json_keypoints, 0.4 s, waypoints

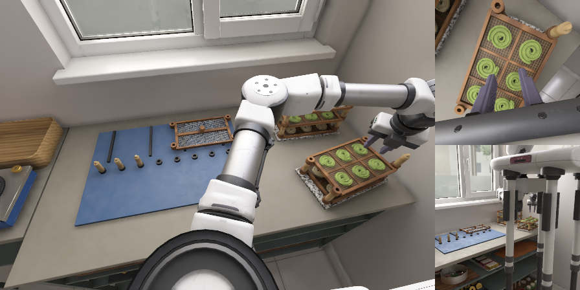R 530 -558 941, 18 -16 -97, -67 -74 0, 34. Base. Head -10 50. Camera 246 -13 1402, 63 -11 -77, -18 -98 0
{"arm": {"points": [508.1, -538.2, 1057.3, 548.1, -537.8, 941.0, 512.0, -578.0, 941.0]}, "base": [0.0, 0.0, 0.000], "head": [-0.176, 0.878]}

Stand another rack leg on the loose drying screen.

{"arm": {"points": [539.2, -390.0, 1042.5, 581.5, -385.6, 927.1, 551.1, -430.3, 926.9]}, "base": [-0.1, 0.0, 0.000]}
